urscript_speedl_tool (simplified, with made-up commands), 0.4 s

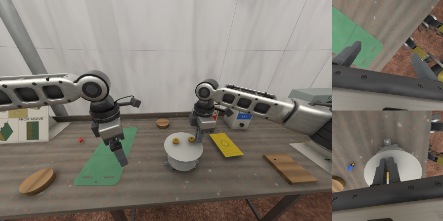R 133 321 344, 0 100 0, 9 0 -100, 6. L -147 280 260, 8 100 4, 44 0 -90, 110. Base. Camera 462, 0 48 88, 100 0 0

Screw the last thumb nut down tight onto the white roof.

right: speedl(in_tool([-0.010, -0.001, 0.000, 0.00, 0.00, 0.00]), a=5)
right: rq_move(255)
left: speedl(in_tool([0.000, 0.000, 0.000, 0.00, 0.00, 0.00]), a=5)
left: rq_move(0)
set_base([0.000, 0.000, 0.000])
